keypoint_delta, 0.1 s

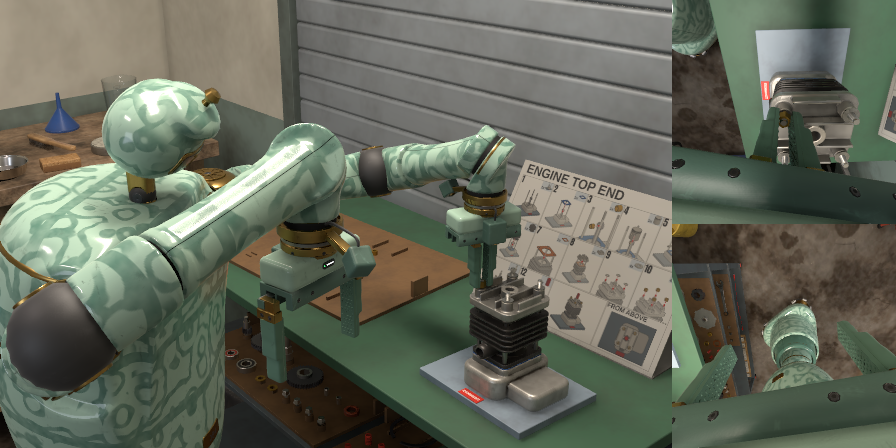R -37 488 841, 0 100 0, -65 0 -76, 110. L 218 626 1283, 0 100 -1, 94 1 35, 12. Base. Camera 833, -1 38 93, 100 3 0

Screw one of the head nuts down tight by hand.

R500500500 L500500500506499511496499488 B500500500
